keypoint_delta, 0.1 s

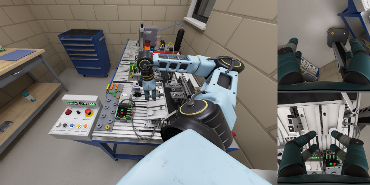R 74 400 359, 22 98 -1, -10 1 -99, 32, tips 19 -24 131, 19 24 131, -19 24 130, -19 -24 131. L -444 268 -68, 0 100 0, 70 0 72, 112, tips 19 66 131, 19 -66 131, -19 -66 131, -19 66 131. Base. Head -46 46. Camera 573, 0 72 70, 100 0 0

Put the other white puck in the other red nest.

R466546468520495495525494504t501500500m500500500r500500500 L500500500500500500500500500 B500500500
